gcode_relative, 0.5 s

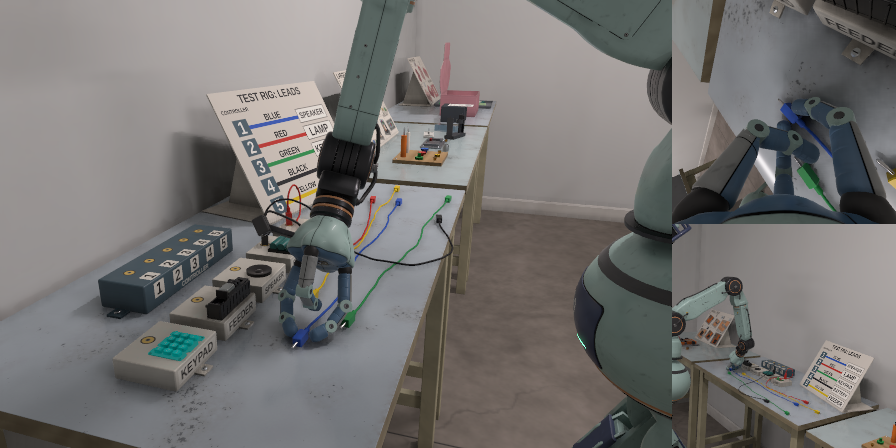R 420 150 23, 2 68 -73, -2 -73 -68, 29, tips 0 28 102, 16 9 147, -17 9 147. Base. Camera 191 722 378, 29 -90 -33, -95 -31 0

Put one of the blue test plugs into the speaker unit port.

G91 G1 X1.2 Y-0.5 Z-2.6 A0.0 B0.0 C0.0 S29.2
M100 (index) 0.0 1.5 -0.3
M100 (middle) 1.7 3.4 0.0
